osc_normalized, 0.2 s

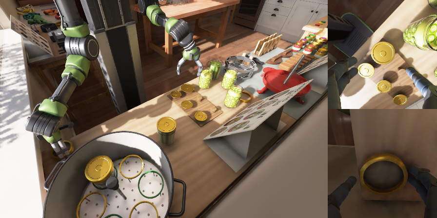R 221 -502 19, 1 -14 -99, 100 9 0, 102, tips 0 -60 145, 12 59 147, -12 59 147. L 282 239 144, -1 0 -100, 79 61 -1, 95, tips 0 57 146, 12 -56 146, -12 -55 147. Base. Camera 787 -332 641, -54 41 -73, 62 79 -2

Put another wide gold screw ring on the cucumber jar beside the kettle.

[0.000, 0.000, 0.000, 0.000, 0.000, 0.000, -0.62, 0.000, 0.000, 0.000, 0.000, 0.000, 0.000, 0.000, 0.000, 0.000, -0.002, -0.002, -0.212, 0.000, 0.000, 0.000, -0.51, 0.000, 0.000, 0.000, 0.000, 0.000, 0.000, 0.000, 0.000, 0.000, 0.000, 0.000, 0.000]
